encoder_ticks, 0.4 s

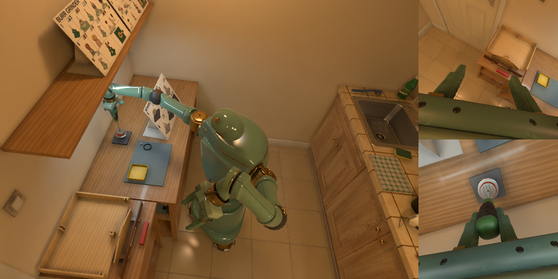R joints 102 81 -77 48 -145 127 153, 373 -727 1021, 0 0 -100, 79 61 0, 29. L joints 138 37 -68 70 -126 126 -30, 532 228 1416, 59 -31 -74, -47 -88 0, 76. Torso joints 287. Camera 738 479 2195, -46 -44 -77, -75 66 7
3204,2973,1176,2598,394,3494,3789,29,3621,2472,1275,2845,613,3477,1703,76,287

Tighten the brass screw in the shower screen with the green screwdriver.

3233,2966,1164,2586,372,3518,3571,0,3622,2471,1274,2845,613,3477,1704,76,287
